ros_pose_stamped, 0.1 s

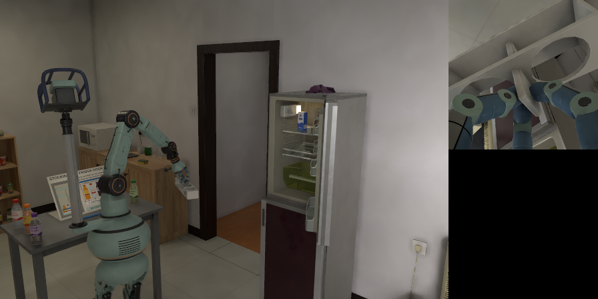R 95 -514 1041, -7 -41 -91, 36 -86 36, 2, tips 0 -7 145, 12 8 147, -6 2 146. Base. Camera -2004 591 1761, 81 -55 -21, -56 -83 0
pose: {position: {x: 0.0948, y: -0.5136, z: 1.0413}, orientation: {x: 0.962, y: 0.170, z: -0.073, w: 0.200}}
gripper: {position: 0.0022}
thumb: {thumb_x: 0.0000, thumb_y: -0.0065, thumb_z: 0.1453}
index: {index_x: 0.0123, index_y: 0.0078, index_z: 0.1466}
middle: {middle_x: -0.0057, middle_y: 0.0023, middle_z: 0.1458}
base: {forward: 0.0000, left: 0.0000, turn_left: 0.000}

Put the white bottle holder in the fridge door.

pose: {position: {x: 0.0437, y: -0.5576, z: 1.0426}, orientation: {x: 0.966, y: 0.086, z: -0.108, w: 0.217}}
gripper: {position: 0.0172}
thumb: {thumb_x: 0.0000, thumb_y: 0.0121, thumb_z: 0.1334}
index: {index_x: -0.0145, index_y: -0.0073, index_z: 0.1276}
middle: {middle_x: 0.0182, middle_y: -0.0104, middle_z: 0.1260}
